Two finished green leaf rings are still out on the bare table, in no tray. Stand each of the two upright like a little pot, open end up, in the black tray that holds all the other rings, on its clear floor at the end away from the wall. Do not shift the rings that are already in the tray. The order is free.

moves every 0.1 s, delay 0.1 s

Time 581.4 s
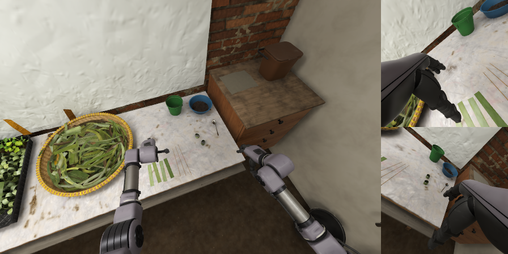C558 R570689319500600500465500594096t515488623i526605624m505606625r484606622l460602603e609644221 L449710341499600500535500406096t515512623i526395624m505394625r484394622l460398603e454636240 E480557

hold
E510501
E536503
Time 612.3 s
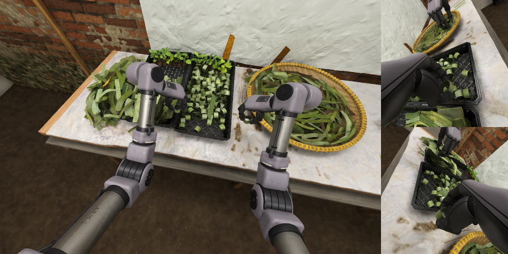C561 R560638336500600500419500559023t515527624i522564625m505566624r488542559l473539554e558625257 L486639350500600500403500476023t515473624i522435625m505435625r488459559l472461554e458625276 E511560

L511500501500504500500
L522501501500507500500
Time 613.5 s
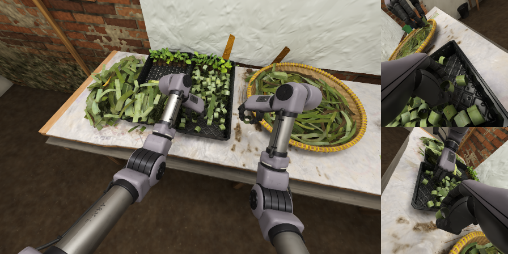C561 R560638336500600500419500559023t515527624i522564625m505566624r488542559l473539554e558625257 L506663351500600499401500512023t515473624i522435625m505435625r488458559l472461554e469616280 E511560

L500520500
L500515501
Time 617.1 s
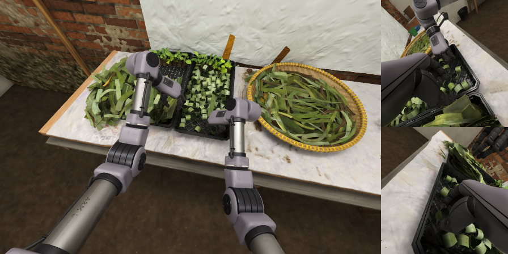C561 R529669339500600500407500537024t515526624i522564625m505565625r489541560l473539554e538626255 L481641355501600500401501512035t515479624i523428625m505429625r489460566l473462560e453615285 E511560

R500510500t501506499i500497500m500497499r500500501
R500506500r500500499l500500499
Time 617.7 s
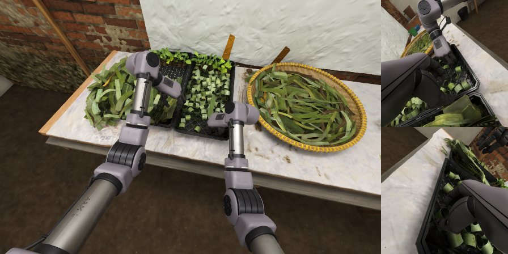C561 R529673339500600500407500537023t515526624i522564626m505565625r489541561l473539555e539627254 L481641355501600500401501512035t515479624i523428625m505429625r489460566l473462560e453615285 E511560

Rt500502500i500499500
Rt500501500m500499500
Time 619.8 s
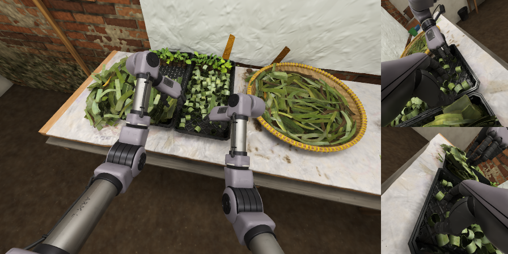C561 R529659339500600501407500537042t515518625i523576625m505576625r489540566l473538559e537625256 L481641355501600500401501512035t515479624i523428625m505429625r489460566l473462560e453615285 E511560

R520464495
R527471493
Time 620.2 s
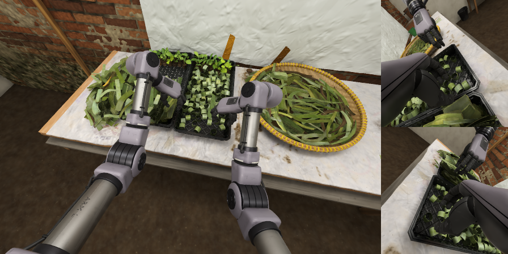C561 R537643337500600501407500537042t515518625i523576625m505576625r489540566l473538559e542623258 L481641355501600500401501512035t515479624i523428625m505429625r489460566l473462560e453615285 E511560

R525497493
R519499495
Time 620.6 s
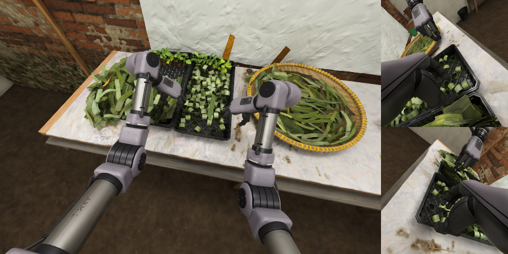C561 R547641334500600500407500537042t515518625i523576625m505576625r489540566l473538559e550624258 L481641355501600500401501512035t515479624i523428625m505429625r489460566l473462560e453615285 E511560

hold
hold
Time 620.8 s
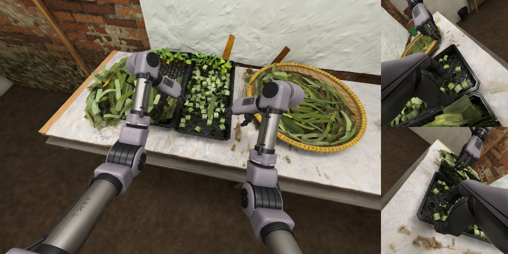C561 R548641334500600500407500537042t515518625i523576625m505576625r489540566l473538559e551624258 L481641355501600500401501512035t515479624i523428625m505429625r489460566l473462560e453615285 E511560

hold
L500500500
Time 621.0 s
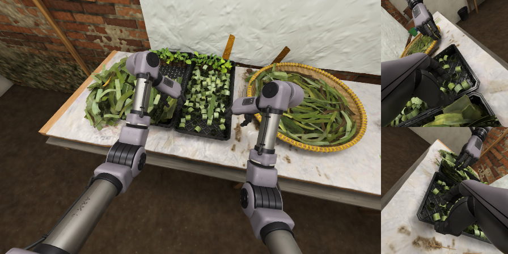C561 R548641334500600500407500537042t515518625i523576625m505576625r489540566l473538559e551624258 L481641355501600500401501512035t515479624i523428625m505429625r489460566l473462560e453615285 E511560

hold
hold
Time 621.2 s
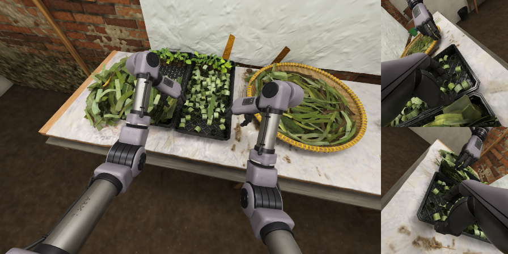C561 R548641334500600500407500537042t515518625i523576625m505576625r489540566l473538559e551624258 L481641355501600500401501512035t515479624i523428625m505429625r489460566l473462560e453615285 E511560

hold
hold
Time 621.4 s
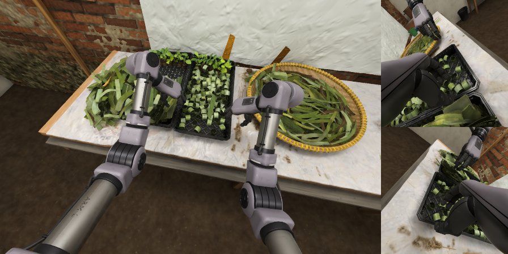C561 R548641334500600500407500537042t515518625i523576625m505576625r489540566l473538559e551624258 L481641355501600500401501512035t515479624i523428625m505429625r489460566l473462560e453615285 E511560

hold
hold
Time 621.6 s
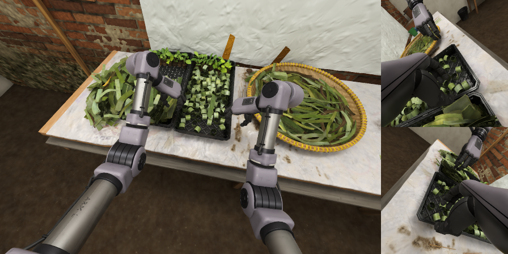C561 R548641334500600500407500537042t515518625i523576625m505576625r489540566l473538559e551624258 L481641355501600500401501512035t515479624i523428625m505429625r489460566l473462560e453615285 E511560

done
